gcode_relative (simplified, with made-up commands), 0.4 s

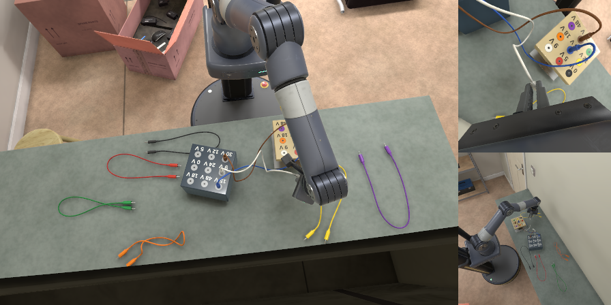R 586 142 132, -36 -4 -93, -83 47 30, 10. Base. Camera 811 -22 968, -36 -4 -93, 9 99 -8

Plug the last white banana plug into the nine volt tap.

G91 G1 X-50.7 Y-12.7 Z40.6 A-22.8 B1.8 C0.3 S0.2
